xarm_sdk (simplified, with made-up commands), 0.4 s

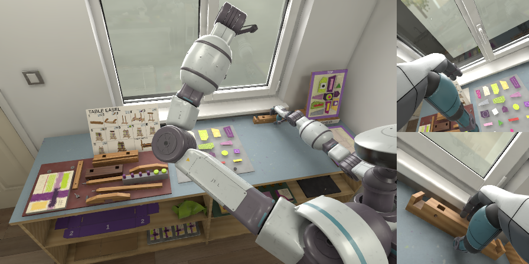R 992 -485 45, 42 -9 -90, 88 -19 43, 53, tips 21 21 153, 30 94 154, 6 96 154. L 786 139 652, 0 0 -100, -100 0 0, 119, tips 21 14 152, 30 -130 154, 6 -130 154. Base. Camera -36 579 1112, 68 -31 -67, -39 -92 2
right.set_servo_cartesian([992.3, -485.1, 44.7, 154.4, 0.1, 78.0])
right.set_gripper_position(379)
right.move_thumb(21.4, 21.5, 153.2)
right.move_index(29.6, 93.7, 153.9)
right.move_middle(5.9, 96.1, 154.4)
left.set_servo_cartesian([785.8, 139.2, 652.3, -179.9, 0.2, -90.0])
left.set_gripper_position(850)
left.move_thumb(21.5, 13.6, 151.9)
left.move_index(29.9, -129.6, 153.6)
left.move_middle(5.8, -130.1, 154.5)
base.move(0.0, 0.0, 0.0)

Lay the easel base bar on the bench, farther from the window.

right.set_servo_cartesian([994.1, -485.3, 46.8, 155.6, -0.3, 77.0])
right.set_gripper_position(351)
right.move_thumb(21.5, 21.5, 153.2)
right.move_index(29.7, 92.7, 154.9)
right.move_middle(5.9, 89.1, 153.4)
left.set_servo_cartesian([786.1, 139.3, 652.3, -179.9, 0.2, -90.0])
base.move(0.1, 0.2, 0.0)
